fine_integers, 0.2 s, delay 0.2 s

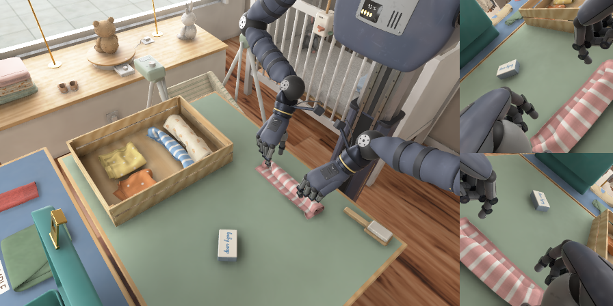R 303 -85 869, -6 10 -99, 98 17 -4, 32, tips 15 14 124, 15 79 125, 6 44 74, -10 40 66, -21 39 60. L 315 74 869, -8 -9 -99, -94 35 4, 32, tips 15 -14 124, 15 -79 125, 6 -43 74, -10 -40 66, -22 -39 59. Base. Camera 870 332 1604, -46 -51 -72, -77 64 3
30340,-8537,86948,-19559,-23133,-648,3225,1484,1421,12390,1512,7934,12524,609,4360,7437,-983,4047,6638,-2109,3940,5954,31544,7435,86884,17328,-24779,515,3241,1492,-1396,12429,1522,-7934,12530,638,-4340,7439,-976,-3995,6582,-2159,-3890,5950,0,0,0

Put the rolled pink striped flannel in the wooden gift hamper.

29435,-8328,86731,-19627,-24311,-1534,3223,1491,1430,12391,1500,7955,12527,601,4353,7392,-995,4038,6555,-2135,3953,5934,30653,7422,86712,17386,-25892,1552,3228,1499,-1405,12431,1517,-7970,12530,632,-4353,7372,-980,-3986,6582,-2114,-3974,5887,-1,0,4
